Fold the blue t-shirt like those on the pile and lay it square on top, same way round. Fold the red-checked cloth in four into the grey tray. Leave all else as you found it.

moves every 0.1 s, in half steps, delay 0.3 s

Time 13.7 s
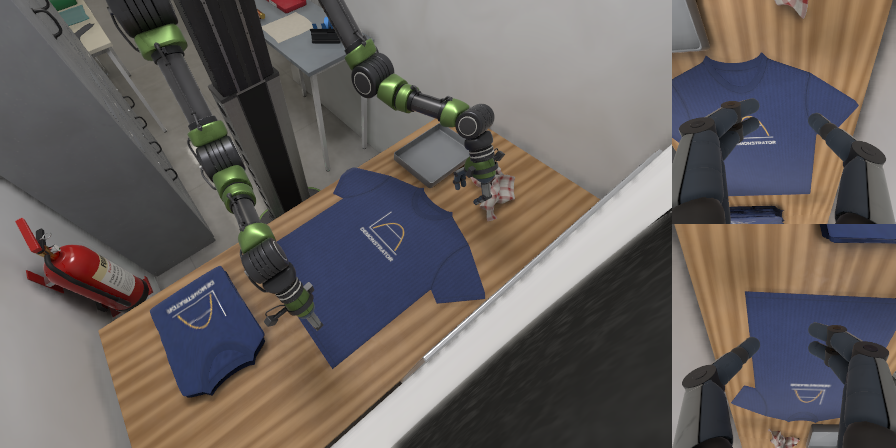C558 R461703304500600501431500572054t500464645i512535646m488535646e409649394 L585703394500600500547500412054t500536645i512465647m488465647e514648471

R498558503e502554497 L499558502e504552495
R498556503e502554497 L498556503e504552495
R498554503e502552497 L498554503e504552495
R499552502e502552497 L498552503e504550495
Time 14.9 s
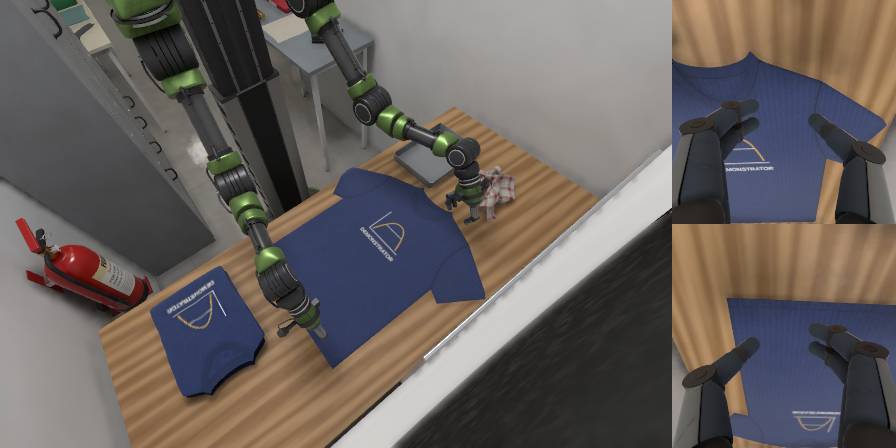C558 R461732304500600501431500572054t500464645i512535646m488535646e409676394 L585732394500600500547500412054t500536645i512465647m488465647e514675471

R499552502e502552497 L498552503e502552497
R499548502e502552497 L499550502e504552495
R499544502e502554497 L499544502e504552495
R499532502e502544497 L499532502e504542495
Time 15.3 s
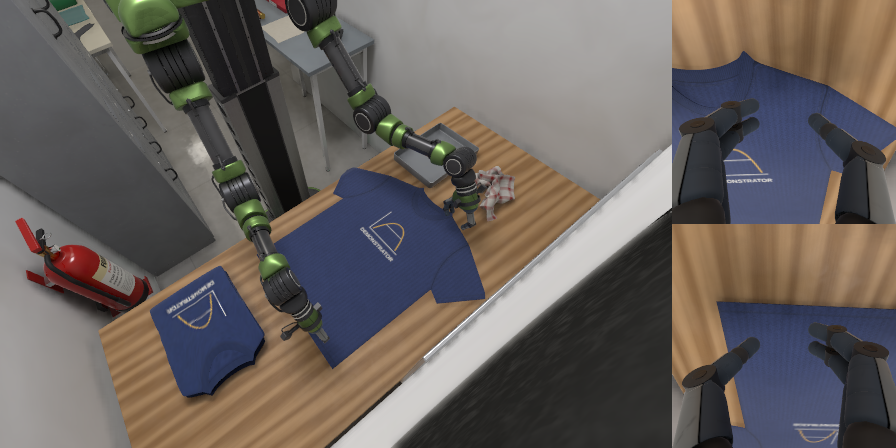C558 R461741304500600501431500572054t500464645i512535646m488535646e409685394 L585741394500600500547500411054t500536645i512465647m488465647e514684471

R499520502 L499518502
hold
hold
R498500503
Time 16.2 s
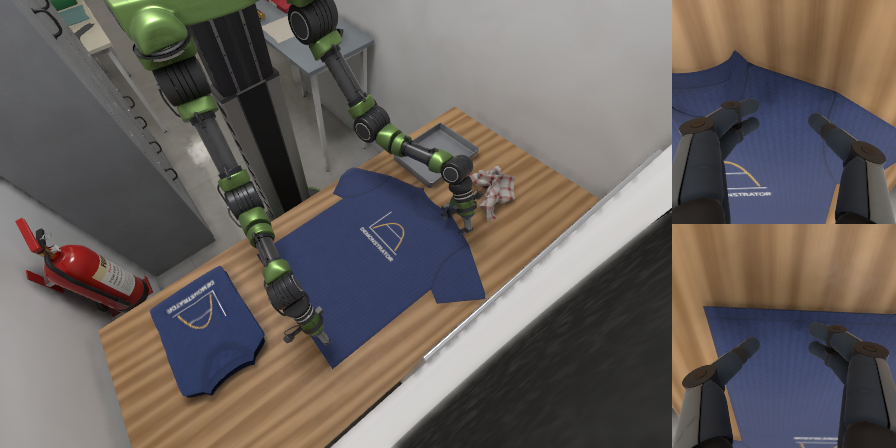C558 R461749304500600501431500572054t500464645i512535646m488535646e409696394 L585749394500600500547500412054t500536645i512465647m488465647e514695471

E500539
E500549
E500538
hold
hold
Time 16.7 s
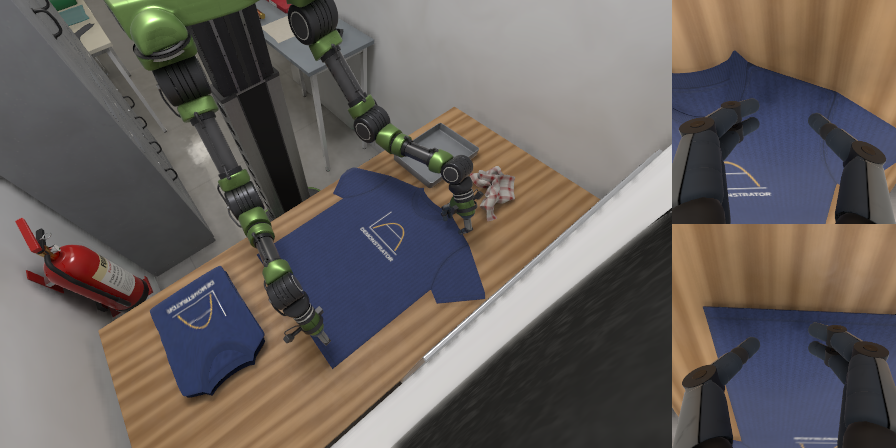C558 R461749304500600501431500572054t500464645i512535646m488535646e409696394 L585749394500600500547500412054t500536645i512465647m488465647e514695471

hold
hold
hold
hold
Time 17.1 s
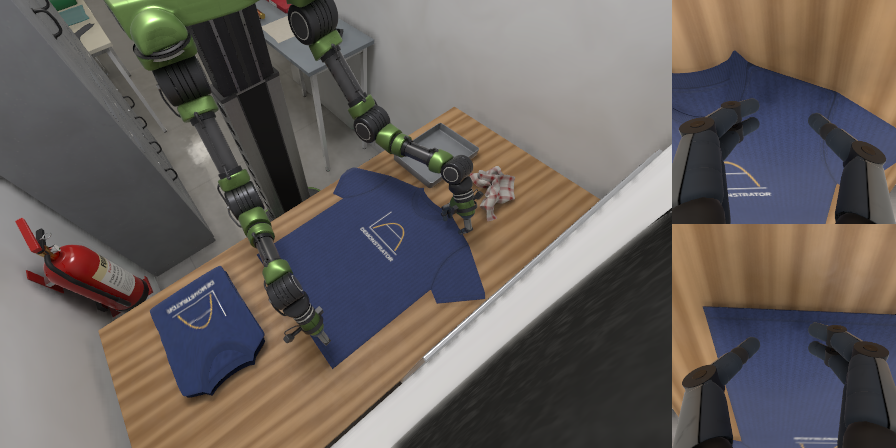C558 R461749304500600501431500572054t500464645i512535646m488535646e409696394 L585749394500600500547500412054t500536645i512465647m488465647e514695471

R499508502 L499510502
R500518503 L500520500
R500530503497500500500 L500532500
R502536501 L501536498
R500536503 L500536500
R499532502 L500532500
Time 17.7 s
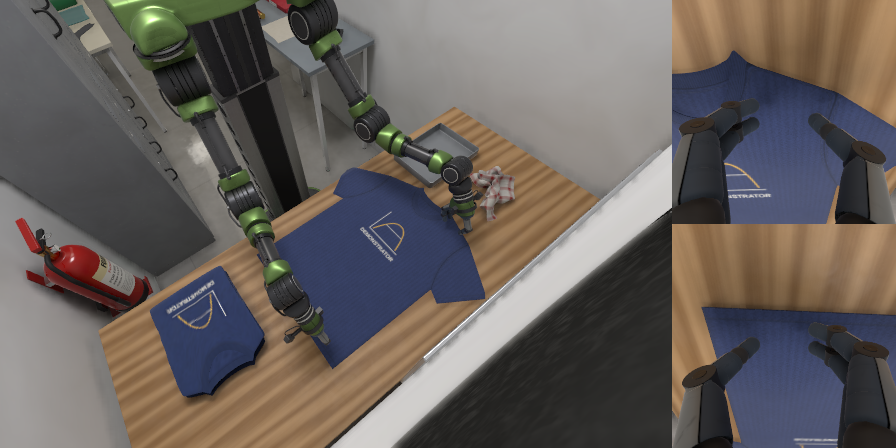C558 R461750304500600501431500572054t500464645i512535646m488535646e409696394 L585750394500600500547500412054t500536645i512465647m488465647e514695471

R499520502 L499522502498498499500
R499510502
L499502502
L499498502500500500500
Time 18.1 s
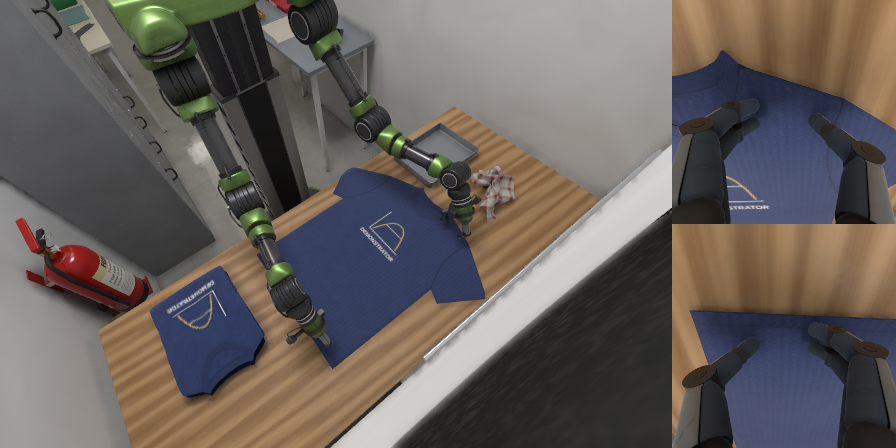C558 R462756304500600500431500572054t500464645i512535646m488535646e409696394 L585756394500600500547500412054t500536645i512465647m488465647e515694470

L499498502
hold
hold
R499500502 L499500502
R499502502 L499502502
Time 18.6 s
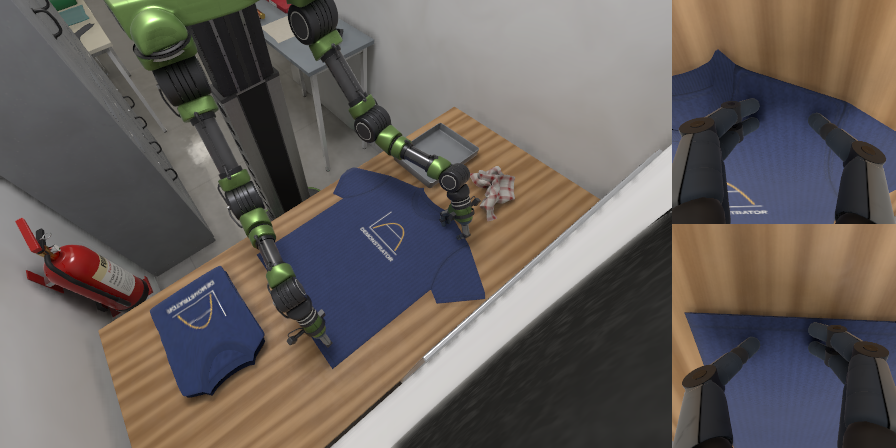C558 R462758304500600499431500572054t500464645i512535646m488535646e409696394 L585758394500600500547500412054t500536645i512465647m488465647e515694470

R499504502 L499506502
R499506502 L499508502
R498506503 L499508502
R498508503 L499508502
R498508503 L498508503
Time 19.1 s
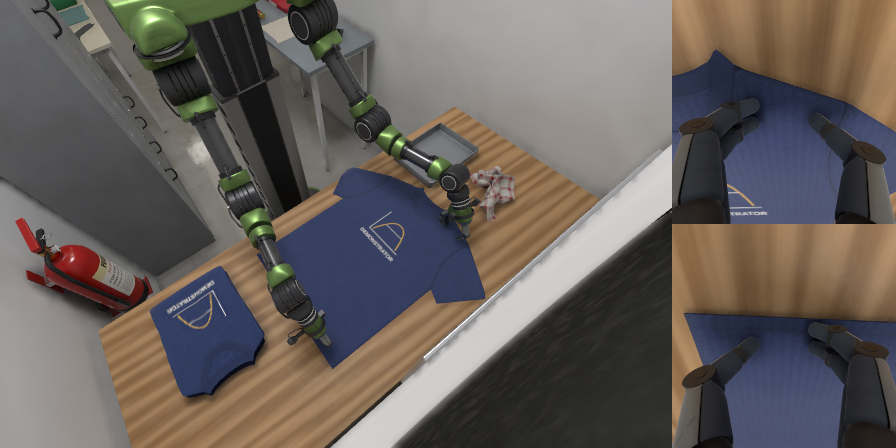C558 R462758304500600499431500572054t500464645i512535646m488535646e409696394 L585759394500600500547500412054t500536645i512465647m488465647e515694470

R499510502 L498508503
hold
Ri500501501m500501501
Ri500501501m500501501
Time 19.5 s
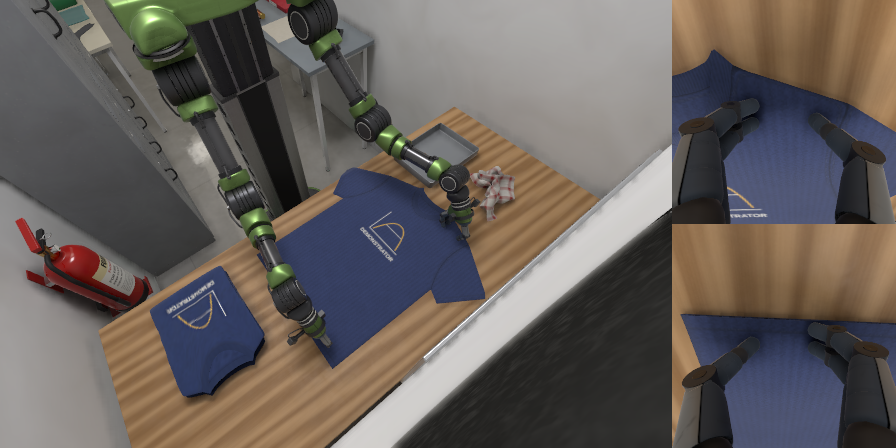C558 R462759304500600499431500572053t500464645i512534646m488534646e409696394 L585759394500600500547500412054t500536645i512465646m488465646e515694470

Ri500501501
R498508503
hold
Rt500499501
hold
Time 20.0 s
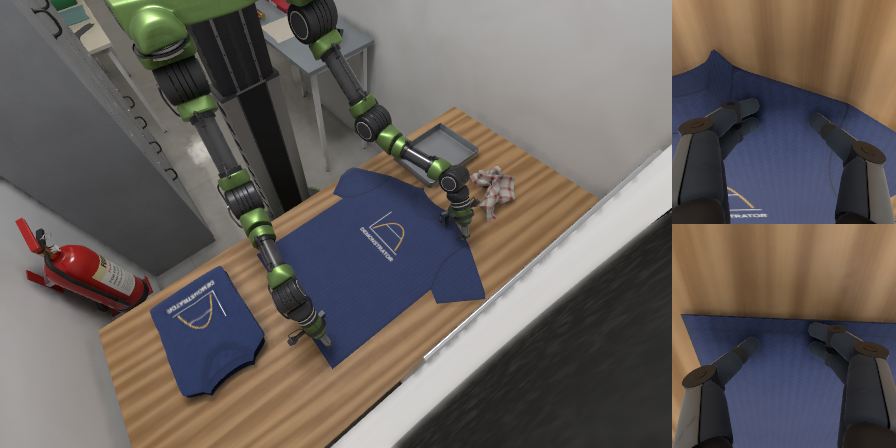C558 R462759304500600500431500572054t500464646i512535647m488535647e410695394 L585759394500600500547500412054t500536645i512465646m488465646e515693469

Rt500504500i500496500m500496500 Lt500496500i500504500m500504500
Rt500505500i500495500m500495500 Lt500495500i500505500m500505500
Rt500505500
R499506502t500505500i500495500m500495500 Lt500495500i500505500m500505500
Rt500506500i500495500m500495500 Lt500495500i500505500m500505500
Rt500506500i500495500m500495500 Lt500495500
Rt500506500i500495500m500495500 Lt500495500i500504500m500504500
R499508504t500506500i500495500m500495500 Lt500495500i500505500m500505500
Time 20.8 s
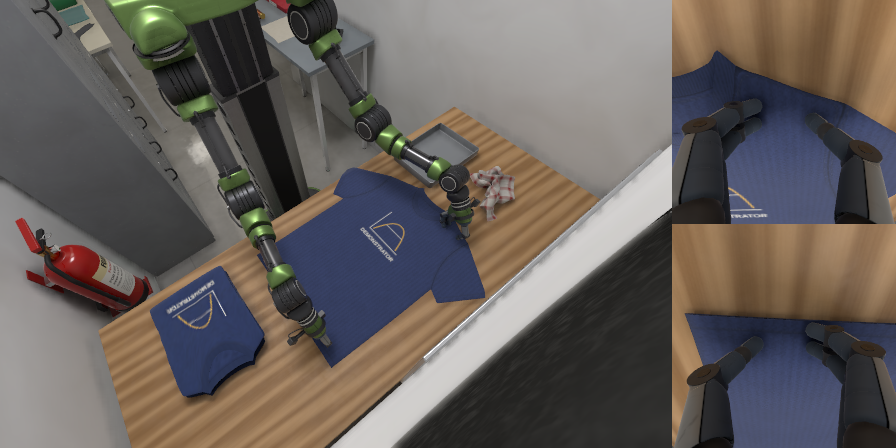C558 R462759304500600499431500572046t500468646i512532646m488532646e410695394 L585759394500600500547500412047t500532645i512468646m488468646e515693469

Rt500506500i500495500m500495500 Lt500495500
Rt500506500i500495500m500495500 L498510503t500495500i500504500m500504500
R498506503t500506500i500495500m500495500 Lt500495500i500504500m500504500
Rt500506500i500496500m500495500 L498508503t500495500i500504500m500504500
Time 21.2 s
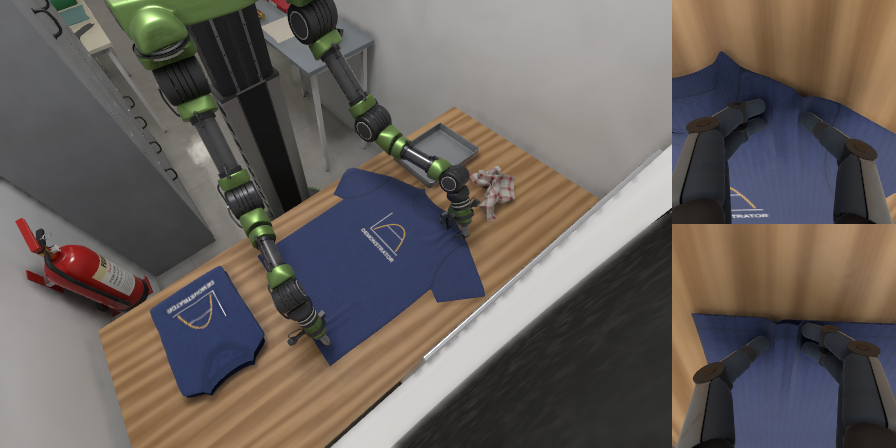C558 R462759304500600499431500572035t500475646i512527646m488527646e410695394 L585759394500600500547500412038t500527645i512472646m488472646e515693469

Rt500506500i500496500m500495500 Lt500495500i500504500m500504500
R498508503t500506500i500496500m500495500 Lt500495500i500504500m500504500
R498508503t500506500i500496500m500495500 Lt500495500i500504500m500504500
Rt500506500i500496500m500495500 Lt500495500i500504500m500504500
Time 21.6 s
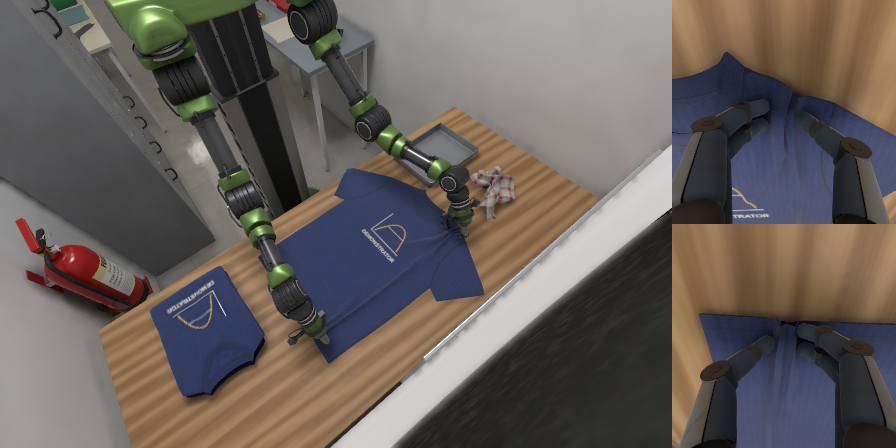C558 R462759304500600499431501572024t500482646i512522646m488522646e410696394 L585759394500600500547499412028t500522645i512476646m488476646e515693469

Rt500506500i500496500m500495500 Lt500496500i500504500m500504500
Rt500506500i500496500m500495500 Lt500496500i500504500
Rt500506500i500496500m500495500 Lt500496500i500504500m500504500
Rt500506500i500496500m500495500 Lt500496500i500504500
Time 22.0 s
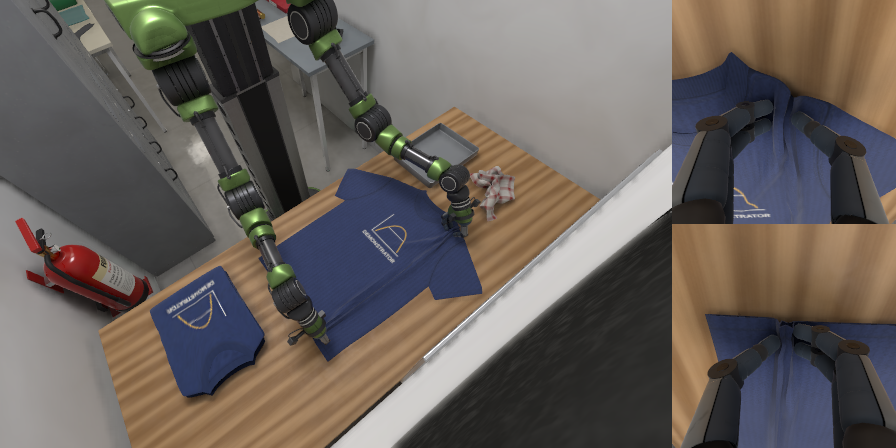C558 R462759304500600499431501572013t500488646i512518646m488518647e410696394 L585759394500600499547499412019t500516645i512480646m488479646e515693469

R498506503t500501499i500495500m500494500 Lt500496500i500504500m500504500
Rt500500499i500495500 Lt500496500i500504500m500504500
R498508503i500494500m500493499 L498510503t500496500i500504500
Ri500494499m500499499 Lt500495500i500504500m500504500
